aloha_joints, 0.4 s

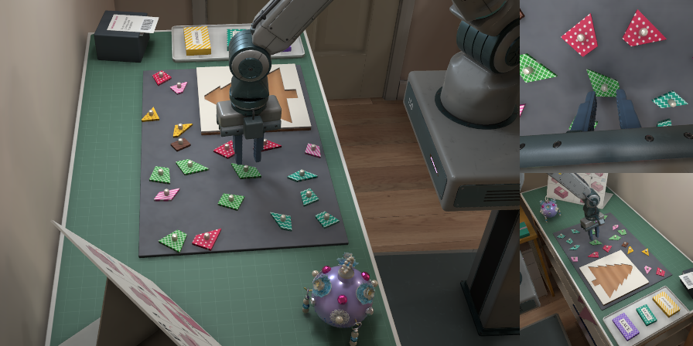R joints -27 36 -18 110 17 38 79, 530 108 53, 0 -1 -100, -98 -17 0, 25. Torso joints 546. Camera 600 1120 924, -7 -74 -67, -100 7 3
[-0.479, 0.622, -0.320, 1.912, 0.298, 0.656, 1.373, 0.23, 0.546]

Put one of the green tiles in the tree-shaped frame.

[-0.473, 0.631, -0.318, 1.909, 0.301, 0.649, 1.369, 0.23, 0.546]
